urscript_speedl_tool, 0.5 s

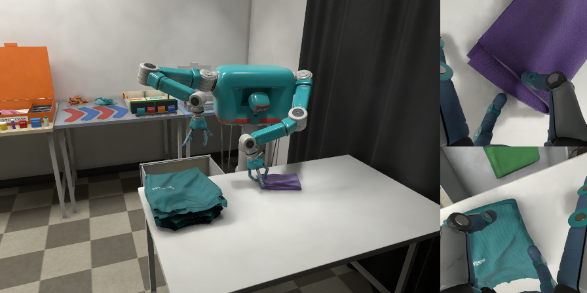R -90 596 1468, 0 100 0, 73 0 -69, 60, tips 0 -36 123, 95 0 110, 0 37 123, -93 0 111. L 228 779 1458, 37 93 3, 93 -37 5, 31, tips 0 22 123, 96 0 109, 0 -22 123, -90 0 114. Base. Camera 1615, 1 39 92, 100 -3 0

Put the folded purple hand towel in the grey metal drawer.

speedl(in_tool([0.000, 0.000, 0.000, 0.00, 0.00, 0.00]), a=5) # right
rq_move(134) # right
set_thumb([0.000, 0.000, 0.000]) # right
set_index([0.000, 0.000, 0.000]) # right
set_middle([0.000, 0.000, 0.000]) # right
set_ring([0.000, 0.000, 0.000]) # right
speedl(in_tool([0.001, -0.058, -0.025, 0.34, -0.01, 0.00]), a=5) # left
rq_move(192) # left
set_thumb([0.000, 0.000, 0.000]) # left
set_index([0.000, 0.000, 0.000]) # left
set_middle([0.000, 0.000, 0.000]) # left
set_ring([0.000, 0.000, 0.000]) # left
set_base([0.000, 0.000, 0.000])
